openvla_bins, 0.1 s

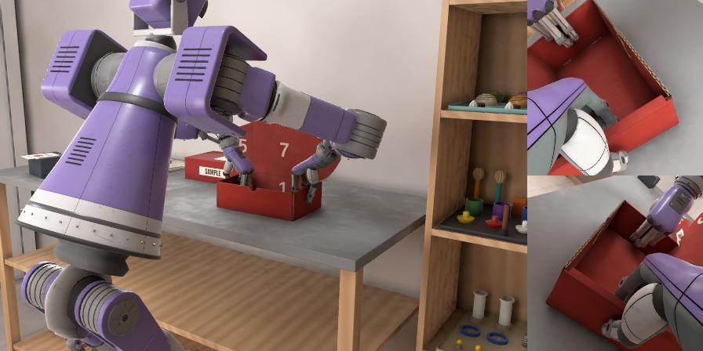R 116 66 1515, 1 97 23, -84 -12 53, 4, tips 15 35 124, 22 53 123, 5 54 121, -11 43 54. L -91 51 1642, -21 93 31, -84 -33 44, 13, tips 14 -30 122, 21 -57 123, 5 -58 122, -11 -46 61. Base. Camera 433, 1 -98 -21

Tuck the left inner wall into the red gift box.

128 128 128 128 128 128 0 128 128 128 128 128 128 128 128 128 128 128 128 128 123 127 127 128 125 35 128 128 128 128 128 128 128 128 128 128 128 128 128 128 128
